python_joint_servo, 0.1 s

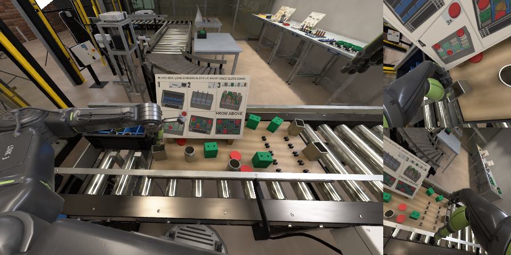R joints 138 64 -91 108 -82 98 -136, 403 -294 436, 0 0 -100, 100 0 0, 96, tips 15 -12 123, 21 106 124, 4 106 125, -13 107 122, -28 104 102. L joints 81 52 -89 122 57 -94 87, 420 223 86, -24 6 -97, -92 -34 21, 14, tips 15 -32 125, 24 -61 125, 6 -62 125, -10 -40 66, -22 -39 60. Torso joints 463. Base. Head 10 47. Camera 101 13 559, 67 12 -73, 17 -98 0
right.servo_j([2.416, 1.118, -1.582, 1.878, -1.436, 1.704, -2.371])
right.gripper.move(0.096)
right.move_thumb(0.015, -0.012, 0.123)
right.move_index(0.021, 0.106, 0.124)
right.move_middle(0.004, 0.106, 0.125)
right.move_ring(-0.013, 0.107, 0.122)
right.move_little(-0.028, 0.104, 0.102)
left.servo_j([1.414, 0.914, -1.562, 2.135, 0.989, -1.646, 1.517])
left.gripper.move(0.014)
left.move_thumb(0.015, -0.032, 0.125)
left.move_index(0.024, -0.061, 0.125)
left.move_middle(0.006, -0.062, 0.125)
left.move_ring(-0.010, -0.040, 0.066)
left.move_little(-0.022, -0.039, 0.060)
torso.move(0.463)
base.move(0.000, 0.000, 0.000)
head.move(0.175, 0.819)

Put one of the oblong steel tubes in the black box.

left.servo_j([1.379, 0.905, -1.576, 2.118, 0.958, -1.625, 1.527])
left.move_middle(0.006, -0.061, 0.126)
left.move_ring(-0.011, -0.040, 0.066)
left.move_little(-0.021, -0.039, 0.059)
